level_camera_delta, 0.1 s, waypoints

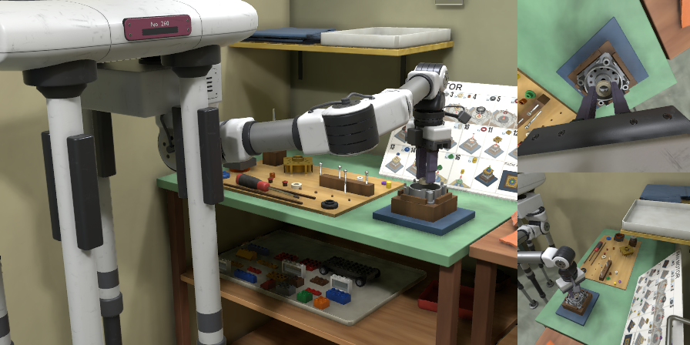R 373 424 1462, 0 100 -1, 37 -1 -93, 26. Base. Camera 1309, -1 27 96, 100 2 0

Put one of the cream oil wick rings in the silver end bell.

R500504501500501500497 B500501500
